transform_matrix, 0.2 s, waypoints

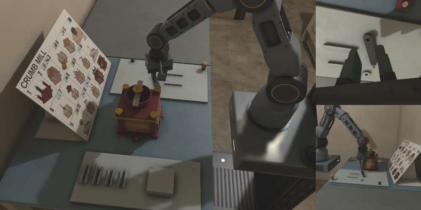R 474 -119 78, 0 0 -100, 93 36 0, 29. Base. Camera 399 614 782, 7 -64 -77, -99 -12 2
matrix: -0.358 0.934 -0.002 0.474 0.934 0.358 0.001 -0.119 0.002 -0.002 -1.000 0.078; gripper: 0.029
base: 0.000 0.000 0.000

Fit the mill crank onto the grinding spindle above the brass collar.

matrix: -0.358 0.934 0.000 0.474 0.934 0.358 -0.001 -0.119 -0.001 0.000 -1.000 0.076
